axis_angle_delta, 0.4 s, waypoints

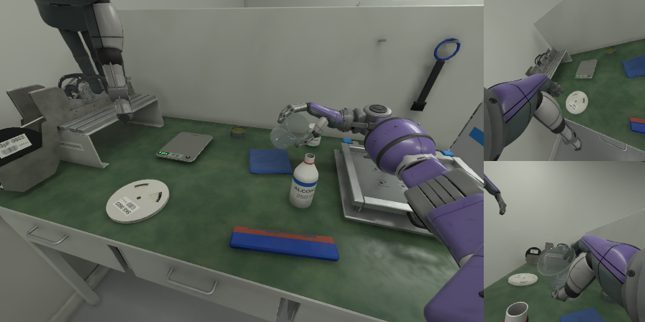R 563 -421 201, 27 76 -59, 68 28 67, 68, tips 15 6 124, 21 89 125, 4 89 126, -13 86 122. L 472 -34 385, 0 0 -100, -100 0 0, 96, tips 15 12 123, 21 -106 124, 4 -106 125, -13 -107 122. Camera 169 -43 465, 72 -40 -57, -49 -87 0

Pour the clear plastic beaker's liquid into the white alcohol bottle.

right position: -2.0 -0.7 -0.2; rotation: -0.14 -0.99 0.02 8.8; gripper: 5.3; thumb: 0.0 1.0 0.0; index: 0.0 -0.5 0.0; middle: 0.0 -0.2 -0.1; ring: 0.0 -0.1 0.0
left position: 0.0 0.0 0.0
